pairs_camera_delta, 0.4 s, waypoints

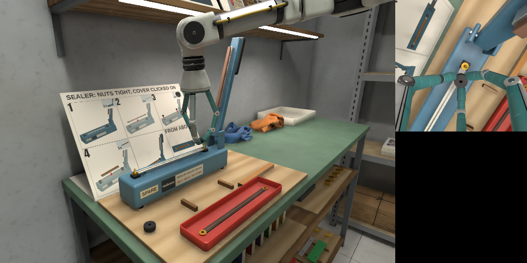R 6 22 713, 7 93 35, 71 20 -67, 18, tips 0 -15 199, 13 7 199, -13 8 199. Camera 342, 0 -96 -28

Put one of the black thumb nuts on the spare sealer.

position x=+13 y=-1 z=+15 rotation rx=-0.1 ry=-0.5 rz=-0.2 grip=-15 thumb thumb_x=+0 thumb_y=+9 thumb_z=-3 index index_x=-10 index_y=-7 index_z=-4 middle middle_x=+10 middle_y=-7 middle_z=-4
